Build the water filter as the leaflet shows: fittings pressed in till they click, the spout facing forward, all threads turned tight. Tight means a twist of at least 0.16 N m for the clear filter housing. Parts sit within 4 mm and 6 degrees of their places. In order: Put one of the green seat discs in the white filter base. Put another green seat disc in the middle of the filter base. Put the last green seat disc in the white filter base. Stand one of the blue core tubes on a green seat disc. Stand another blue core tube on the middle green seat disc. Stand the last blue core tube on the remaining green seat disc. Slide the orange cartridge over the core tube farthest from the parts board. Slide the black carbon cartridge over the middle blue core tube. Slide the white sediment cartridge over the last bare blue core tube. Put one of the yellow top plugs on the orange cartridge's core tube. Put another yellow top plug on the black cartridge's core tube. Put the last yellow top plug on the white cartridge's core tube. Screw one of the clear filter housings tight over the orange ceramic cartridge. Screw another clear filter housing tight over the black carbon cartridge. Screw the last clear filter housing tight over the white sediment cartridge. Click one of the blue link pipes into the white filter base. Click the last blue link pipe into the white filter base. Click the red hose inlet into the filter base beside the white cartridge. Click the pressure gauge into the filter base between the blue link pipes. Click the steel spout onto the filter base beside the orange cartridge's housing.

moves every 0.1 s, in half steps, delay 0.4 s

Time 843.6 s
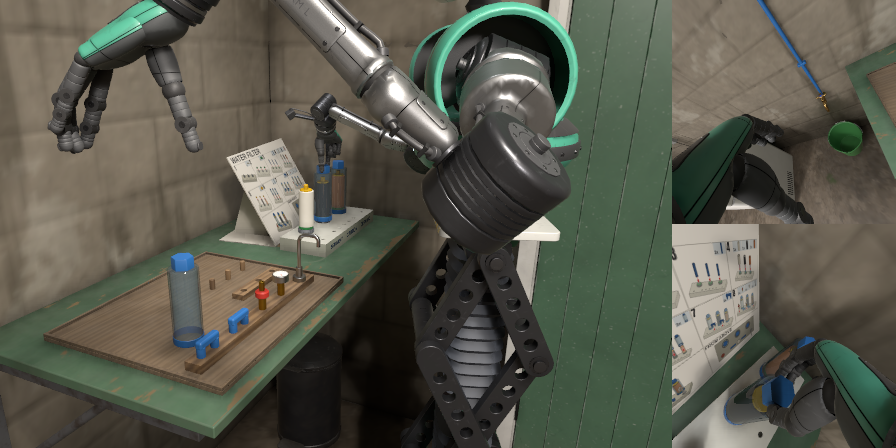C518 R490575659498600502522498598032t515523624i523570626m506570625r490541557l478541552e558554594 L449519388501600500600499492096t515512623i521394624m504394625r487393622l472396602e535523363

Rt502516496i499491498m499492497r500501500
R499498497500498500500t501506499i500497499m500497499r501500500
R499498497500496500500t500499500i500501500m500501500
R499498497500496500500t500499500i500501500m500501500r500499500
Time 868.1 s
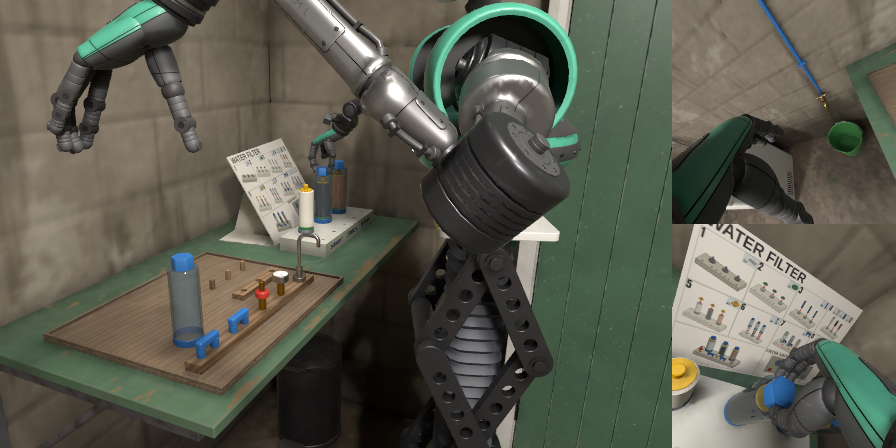C518 R488578657498600500424498565032t512523624i524569625m506571625r490541557l479540552e585535604 L449519388501600500600499492096t515512623i521394624m504394625r487393622l472396602e535523363

R504496500500516500500t509520495r500501499
R504496500498514499500
R503498499498514499500e495492504
R501498498501516498500
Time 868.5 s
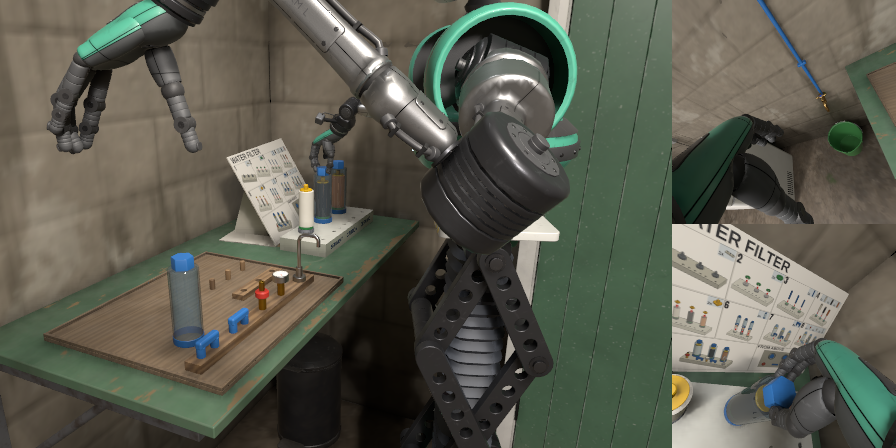C518 R488578657498600500434498575032t512523624i524569625m506571625r490542556l478542551e584535604 L449519388501600500600499492096t515512623i521394624m504394625r487393622l472396602e535523363

R501496498501516498500
R499496497500514500500
R499496497500514500500
R499496497500518500500t510520495
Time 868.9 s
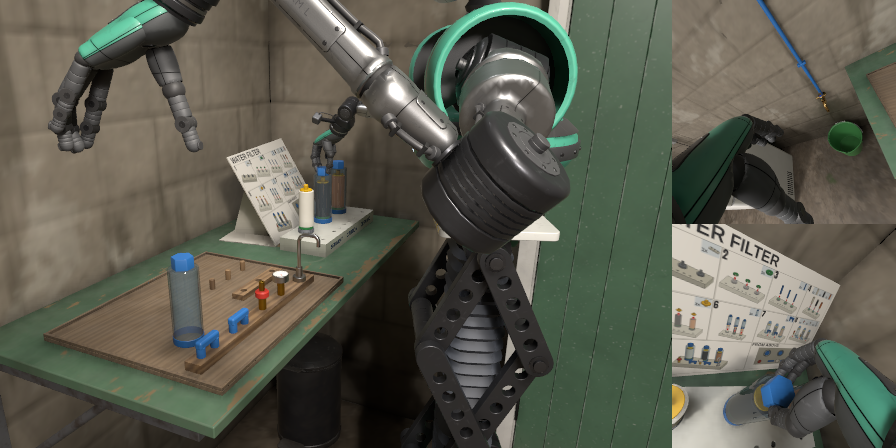C518 R489578657498600500441499581031t514523624i524569625m506570625r490543556l478542550e584534604 L450518388501600500600499492096t515512623i521394624m504394625r487393622l472396602e535523363

R498496496498528499500
R498496496498534499500
R497496498500528500500
R497496498500520500500t514520494i497488497m500492497
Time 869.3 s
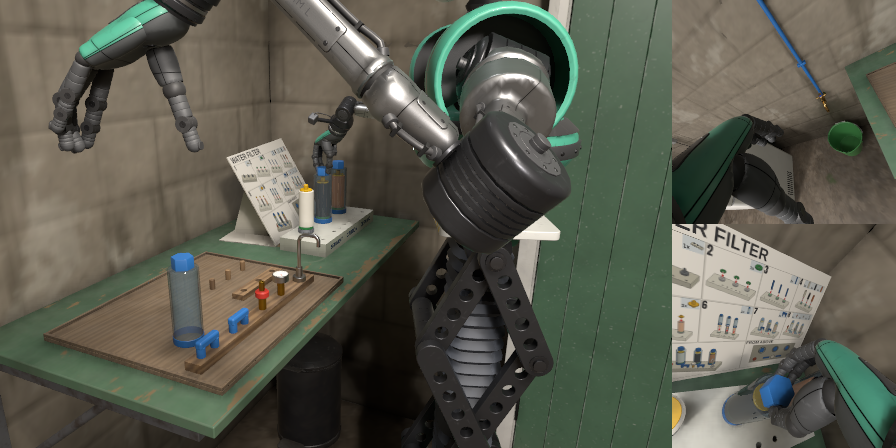C518 R489578657498600501449498586030t513524624i525569625m505568625r490543556l478542550e583535604 L450519388501600500600499492096t515512623i521394624m504394625r487393622l472396602e535523363

R499498497500496500500
hold
hold
hold
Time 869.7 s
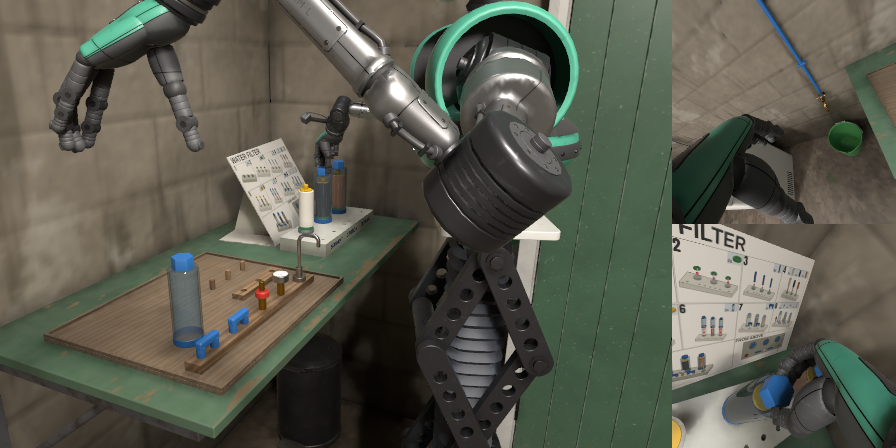C518 R489578658498600501467499594029t510524624i525569625m505567624r490543556l478542550e580534605 L450518388501600500600499492096t515512623i521394624m504394625r487393622l472396602e535523363

hold
R497496498t510513497i498492498m500495498
Rt502503500i499498500m500499500
Rt500499500i500501500m500501500
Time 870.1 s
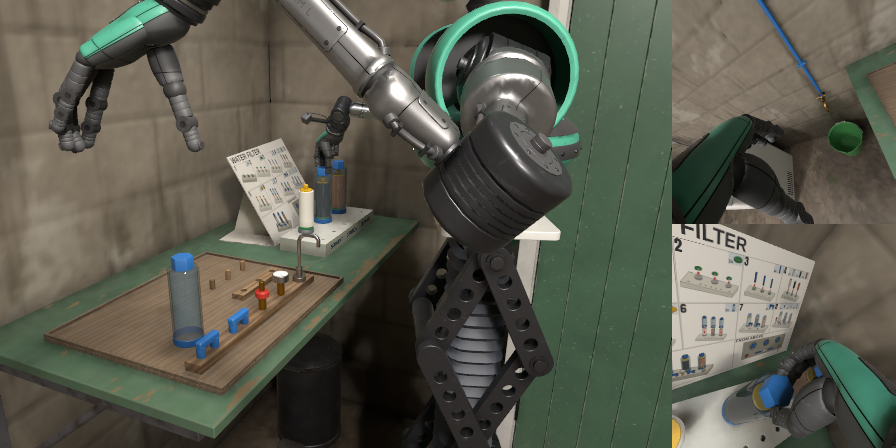C518 R489578658498600501464498593029t511524624i525569625m505567624r490543556l478542550e581535605 L450518388501600500600499492096t515512623i521394624m504394625r487393622l472396602e535523363

R497494498t500499500i500502500m500502500
R498484499t501499500i500502500m500502500
R498474499t501498500i500502500m500502500
R500472500t502496500i500504500m500505500r500499502l500499501
R500476500t503496500i499504500r500498506l501498505
R500486500m501504500r500499504l500499504
R500494500t502499501r500497504l501498504
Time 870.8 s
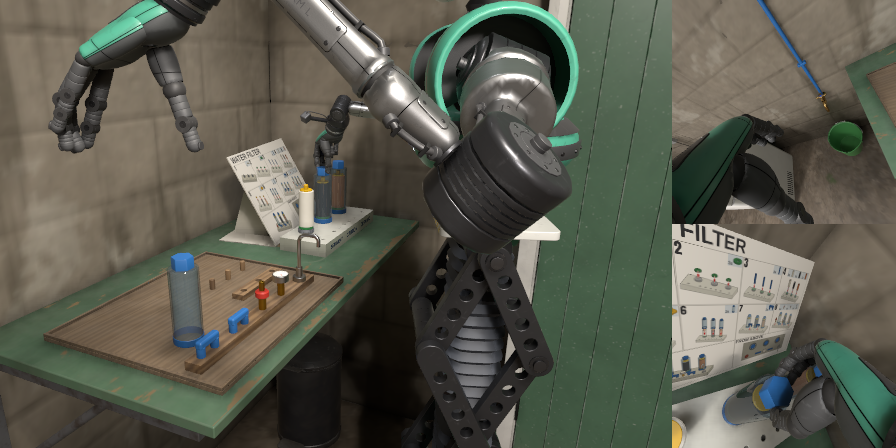C518 R489576657498600501464498593034t511521624i525571625m505570625r490543556l478542550e580534605 L450519388501600500600499492096t515512623i521394624m504394625r487393622l472396602e535523363

Rm501501501r500499505l500499504
Rt501501500l501499504
Rl500501503
Rr500500502l501500502e492522490
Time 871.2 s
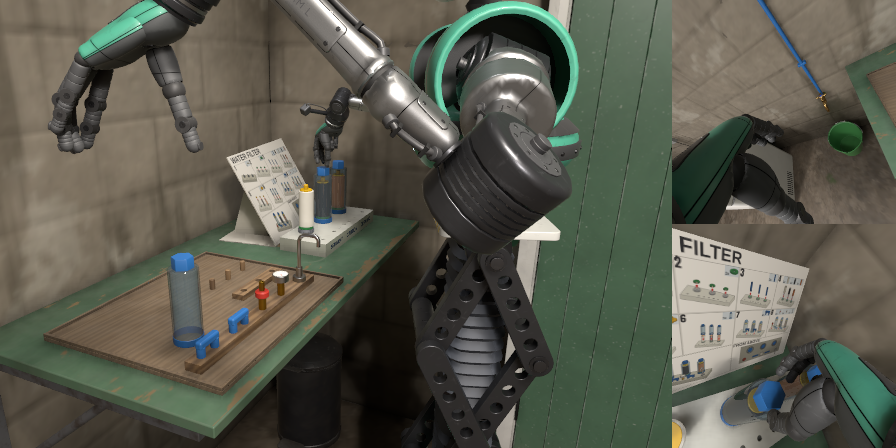C518 R489572657498600501464499593043t513518624i524576625m506575625r490541560l478540554e580534606 L450519388501600500600499492096t515512623i521394624m504394625r487393622l472396602e535523363

R499502497r500500501l500500501e483550478
R498504496498498499500e473566468
R498504496e466568464
R498502496e461564461
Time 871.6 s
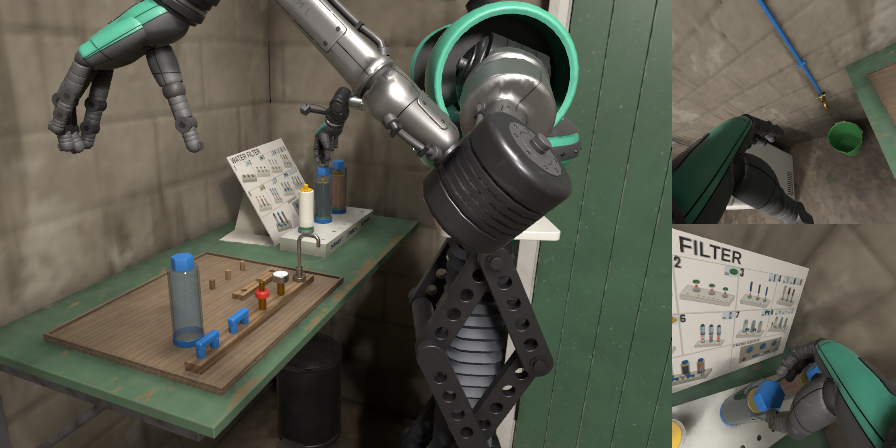C518 R489572657499600501464499593042t514518624i524576625m507576626r490540565l479539559e579535605 L450519388501600500600499492096t515512623i521394624m504394625r487393622l472396602e535523363

R498504496e457560459
R498502496e452554456
R498502496e447550455
R498502496e448540458
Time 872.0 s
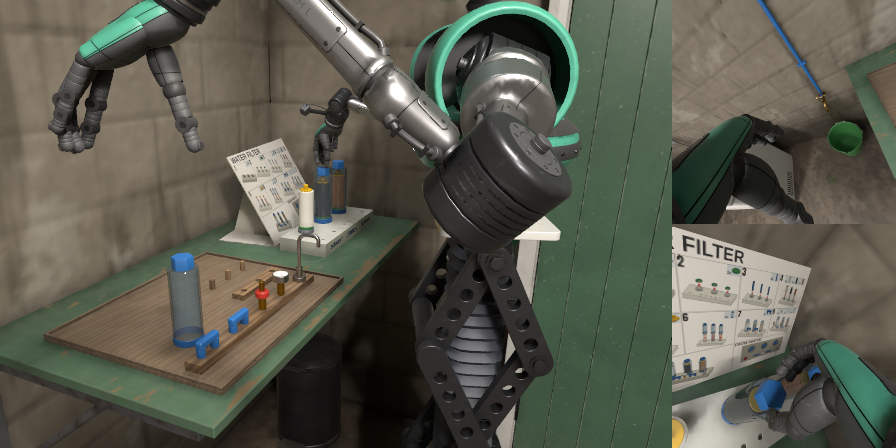C518 R489571657499600501464499593042t514518624i524576625m507576626r490540566l478539559e573549598 L450519388501600500600499492096t515512623i521394624m504394625r487393622l472396602e535523363

Re467524474
hold
hold
hold
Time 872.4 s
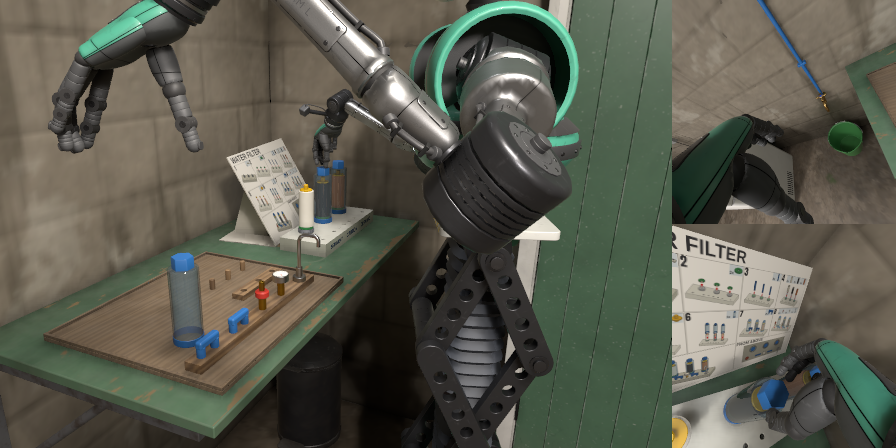C518 R489572657498600501464498593042t514518624i524576625m507576626r490540566l478539559e563559589 L450519388501600500600499492096t515512623i521394624m504394625r487393622l472396602e535523363

R496486486498494499500t501498500i500501500m500502500
R489472468498490499500t501495500i500505500m500505500
R478470443500482500500
R470478420500476500500
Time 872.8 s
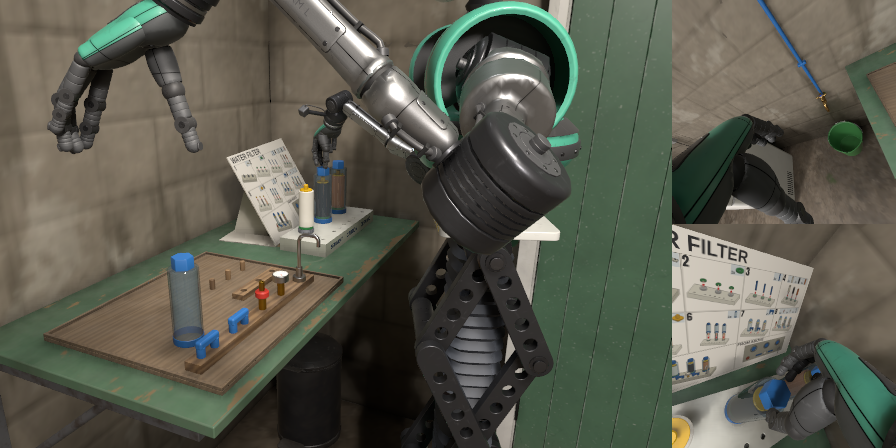C518 R489572657498600501464498593042t514518624i524576625m507576626r490540566l478539559e561560587 L450519388501600500600499492096t515512623i521394624m504394625r487393622l472396602e535523363

R466488404500470500500i500501500
R466496396500468500500
R464502395500468500500
R464504395498468499500
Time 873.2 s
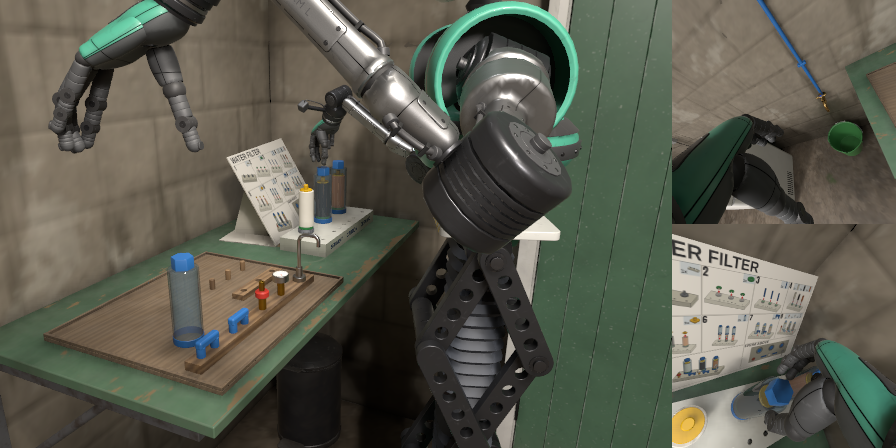C518 R486567649499600501456499590051t515514624i524580625m507580626r490540566l478539559e561561586 L450519388501600500600499492096t515512623i521394624m504394625r487393622l472396602e535523363

R464502395497466501500
R464502395497466501500e502506489
R464502395497468501500
R463504397500468500500
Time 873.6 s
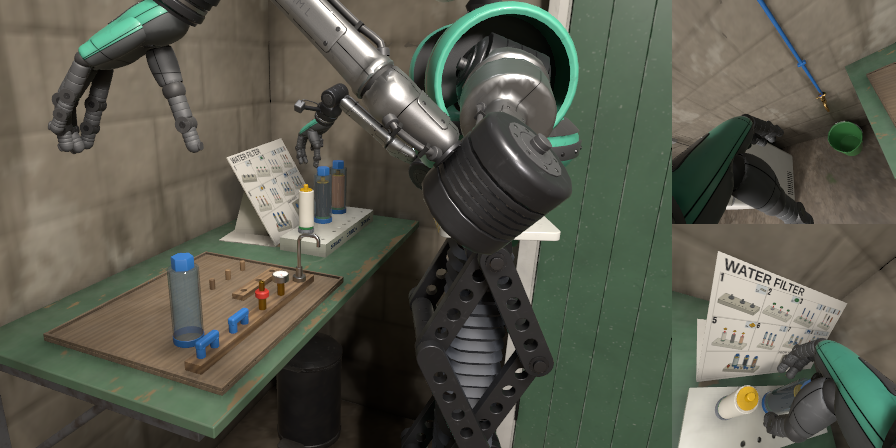C518 R479567627499600502437498577052t515514624i524580625m507580626r490540566l478539559e563565582 L450519388501600500600499492096t515512623i521394624m504394625r487393622l472396602e535523363

R461504396500468500500
R463502397497468501500
R464502395497468501500
R464502395499466502500
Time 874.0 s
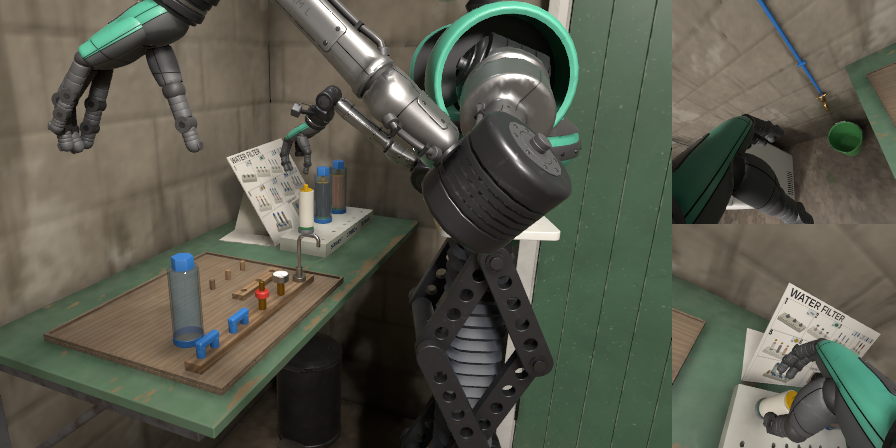C518 R471568605499600501420499561052t515513624i524580625m507581626r490540566l478539559e562566579 L450518388501600500600499492096t515512623i521394624m504394625r487393622l472396602e535523363

R464502395500466500500
R463502397498468499500
R463504397497468501500
R463504397499468502500
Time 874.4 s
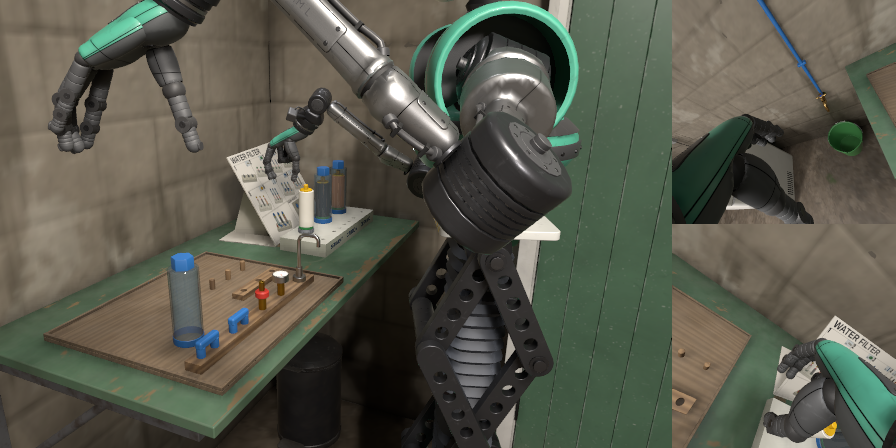C518 R464569584500600501409499540052t515513624i524580625m507581626r490540566l478539559e557567577 L450519388501600500600499492096t515512623i521394624m504394625r487393622l472396602e535523363

R466502396499468502500
R466502396499468502500
R464502395497468501500
R463502397497468501500
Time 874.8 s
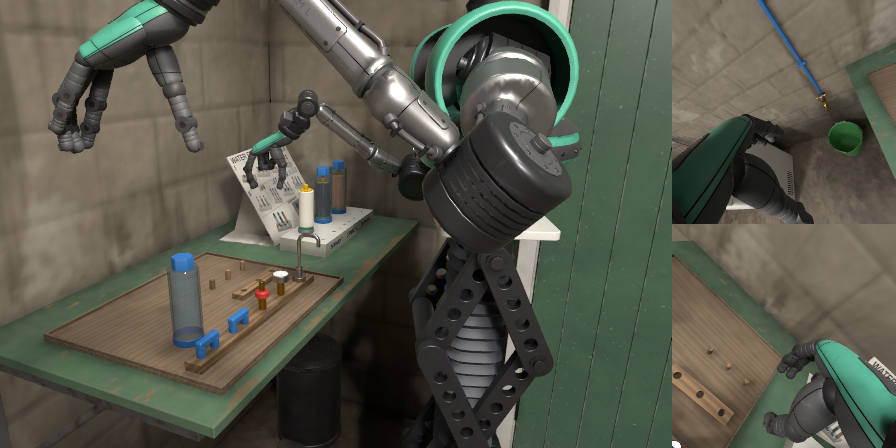C518 R457570562500600500402500518052t515513624i524580625m507581626r490540566l478539559e549567574 L450519388501600500600499492096t515512623i521394624m504394625r487393622l472396602e535523363

R463502397499468502500
R464502395500468500500
R464502395500468500500
R463502397497468501500
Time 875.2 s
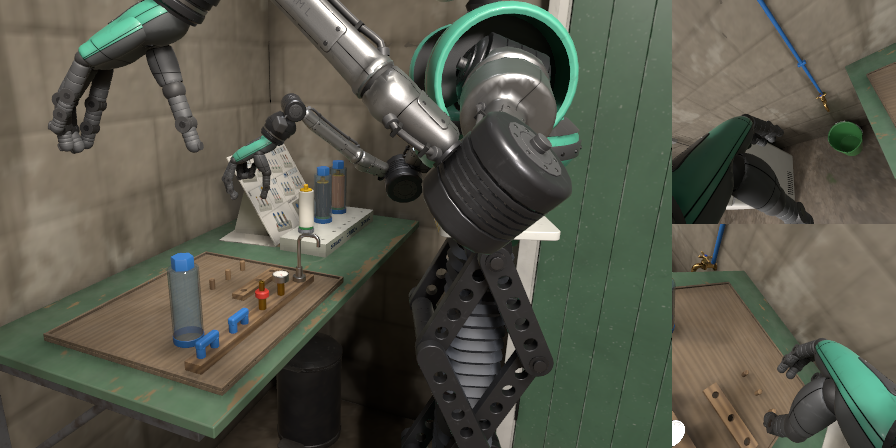C518 R449571541500600500400500495052t515513624i524580625m507581626r490540566l478539559e538567568 L450519388501600500600499492096t515512623i521394624m504394625r487393622l472396602e535523363

R465502398497468501500
R464502395499466502500e444470477
R464504395499466502500e436454495
R464506400499470502500e434446498
